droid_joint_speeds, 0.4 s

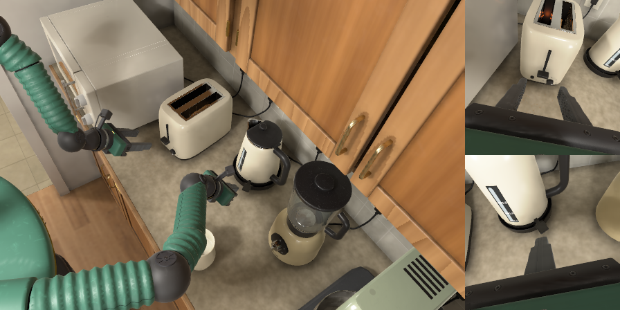R joints 29 95 65 79 46 -43 74, 717 -107 1049, 64 6 -77, 8 -100 -1, 0. L joints 37 67 39 127 14 -59 137, 565 201 1102, 77 7 -64, 9 -100 0, 60. Torso joints 929. Camera 262 -539 2091, 42 42 -81, 78 -63 8

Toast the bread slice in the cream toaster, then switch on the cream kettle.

[-0.44, 0.18, -0.04, -1.05, 0.70, 0.49, -0.91, 0.99, 0.00, 0.00, 0.00, 0.00, 0.00, 0.00, 0.00, 0.45, 0.000]
